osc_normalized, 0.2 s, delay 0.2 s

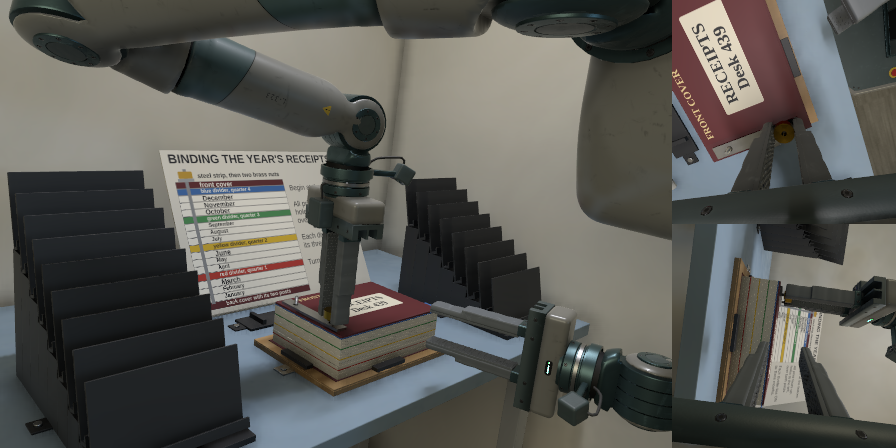R 335 25 94, 93 37 -1, 1 0 100, 40. L 430 136 96, 0 -1 -100, -100 8 0, 25. Base. Camera -177 580 383, 80 -57 -21, -56 -82 10

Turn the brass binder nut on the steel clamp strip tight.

[0.000, 0.000, 0.000, 0.000, 0.000, 0.000, 0.37, 0.005, -0.004, -0.001, 0.002, -0.004, -0.652, 1.00, 0.000, 0.000, 0.000]
